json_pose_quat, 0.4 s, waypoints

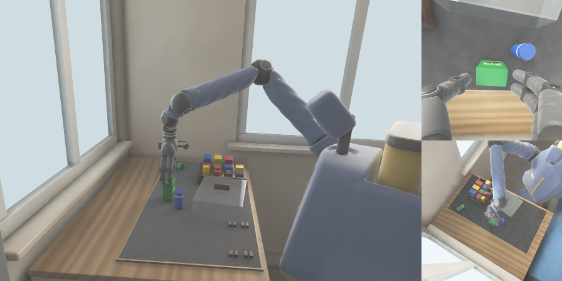R 706 186 128, 0 0 -100, -53 85 0, 82, tips 0 -53 177, 15 51 178, -15 51 178. Base. Camera -148 1041 672, 57 -77 -30, -79 -61 4
{"arm": {"position": [0.706, 0.186, 0.128], "rotation": [0.001, -0.278, 0.961, 0.000], "gripper": 0.082, "thumb": [0.000, -0.053, 0.177], "index": [0.015, 0.051, 0.178], "middle": [-0.015, 0.051, 0.178]}, "base": [0.000, 0.000, 0.000]}

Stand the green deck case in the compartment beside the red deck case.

{"arm": {"position": [0.706, 0.187, 0.106], "gripper": 0.072, "thumb": [0.000, -0.048, 0.177], "index": [0.015, 0.046, 0.178], "middle": [-0.015, 0.046, 0.178]}}
